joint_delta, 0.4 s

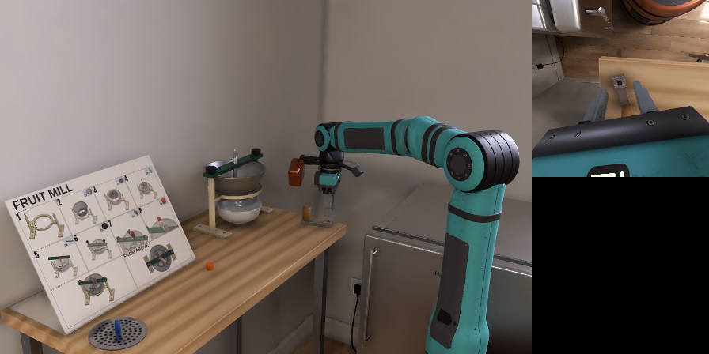R joints 54 -7 109 0 78 -47, 365 -425 55, 0 1 -100, 13 99 1, 45. Camera 319 1207 689, 14 -94 -31, -99 -15 1

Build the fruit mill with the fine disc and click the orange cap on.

R500507535500457500500
